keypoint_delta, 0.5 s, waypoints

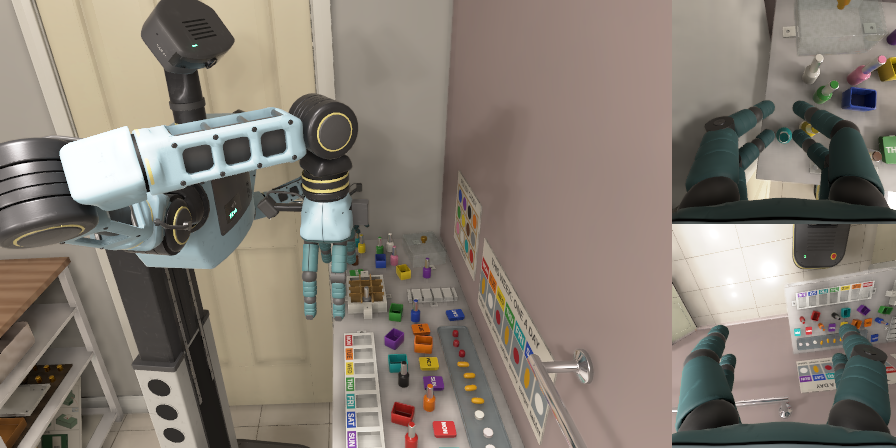R -25 375 546, 0 100 0, 14 0 99, 112, tips 19 -66 131, 19 66 131, -19 66 131, -19 -66 131. L 44 747 1411, 58 82 5, 8 0 -100, 18, tips 18 17 131, 19 -18 131, -19 -19 131, -19 18 131. Base. Camera 831, -2 46 89, 100 5 0

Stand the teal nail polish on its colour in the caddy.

R500500500 L500511502498501515502501479t500489500i500511500m500509500r500494500 B501500500
